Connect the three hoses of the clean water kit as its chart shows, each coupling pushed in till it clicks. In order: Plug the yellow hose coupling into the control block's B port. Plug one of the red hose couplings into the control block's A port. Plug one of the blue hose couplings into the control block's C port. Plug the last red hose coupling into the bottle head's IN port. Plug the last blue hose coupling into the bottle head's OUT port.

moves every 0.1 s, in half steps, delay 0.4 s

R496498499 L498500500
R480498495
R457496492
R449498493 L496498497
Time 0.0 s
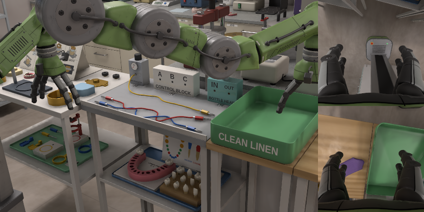C524 R596619492500600500411500546126t518426647i518574647m482574647r482426647e526566461 L410619532500600500589500454126t518574647i518426647m482426647r482574647e366583474

R458498494
R467498493
R471498494 L498500500
R470498496
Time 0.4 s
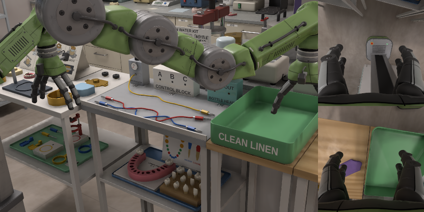C524 R590619491500600500411500546126t518426647i518574647m482574647r482426647e521576460 L410619532500600500589500454126t518574647i518426647m482426647r482574647e366583474

R470498496
R474498496
R470498496
R462496495
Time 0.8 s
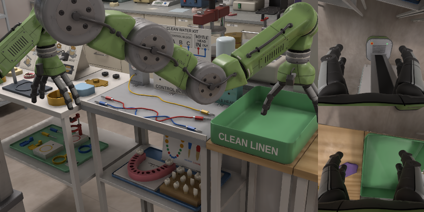C524 R583619490500600500411500546126t518426647i518574647m482574647r482426647e517582459 L410619532500600500589500454126t518574647i518426647m482426647r482574647e366583474

R455496492
R451496489
R449498489
R439498489
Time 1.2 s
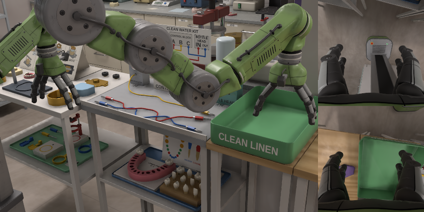C524 R576619490500600500411500546126t518426647i518574647m482574647r482426647e512585458 L410619532500600500589500454126t518574647i518426647m482426647r482574647e366582474

R417498488
R401498486
R395494483
R394492481
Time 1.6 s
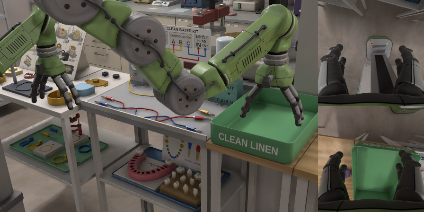C524 R564619488501600501411501546126t518426647i518574647m482574647r482426647e502585455 L410619532500600500589500454126t518574647i518426647m482426647r482574647e365579473

R396494481
R407494485e430456466 Le510562514
R429494488e447460474
R457494492e472456486
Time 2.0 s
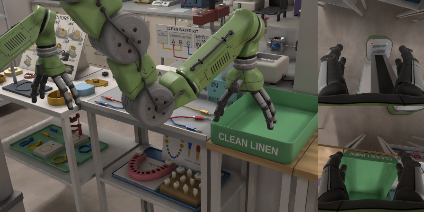C524 R542620484504600502411502546126t518426647i518574647m482574647r482426647e482588447 L410619532500600500589500454126t518574647i518426647m482426647r482574647e364575473

R480492495e492448497
Re504444503
R495490495e504444503
Re504444503
